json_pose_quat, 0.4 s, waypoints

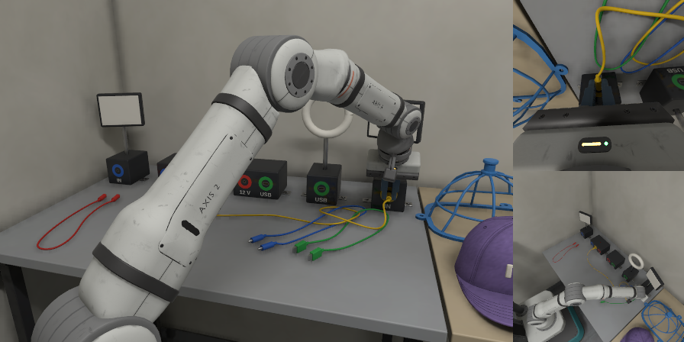R 736 -253 54, 42 4 -91, -11 99 0, 11. Base. Camera -197 -316 417, 87 38 -32, 40 -92 -2
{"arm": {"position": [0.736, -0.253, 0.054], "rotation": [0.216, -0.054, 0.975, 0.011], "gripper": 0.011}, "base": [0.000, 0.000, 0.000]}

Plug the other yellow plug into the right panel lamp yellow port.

{"arm": {"position": [0.737, -0.253, 0.054], "gripper": 0.026}}
